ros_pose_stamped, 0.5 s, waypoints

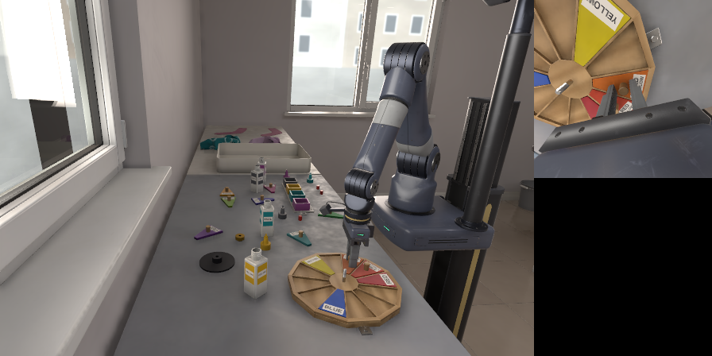R 348 242 32, 0 0 -100, -14 -99 0, 25. Base. Camera 678 1009 531, -11 -94 -32, -99 10 3
pose: {position: {x: 0.3480, y: 0.2417, z: 0.0320}, orientation: {x: -0.998, y: 0.070, z: 0.000, w: 0.001}}
gripper: {position: 0.0253}
base: {forward: 0.0000, left: 0.0000, turn_left: 0.000}

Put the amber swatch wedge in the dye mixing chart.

pose: {position: {x: 0.3511, y: 0.2335, z: 0.0646}, orientation: {x: -0.998, y: 0.070, z: -0.001, w: 0.001}}
gripper: {position: 0.0373}
base: {forward: 0.0003, left: 0.0001, turn_left: 0.000}
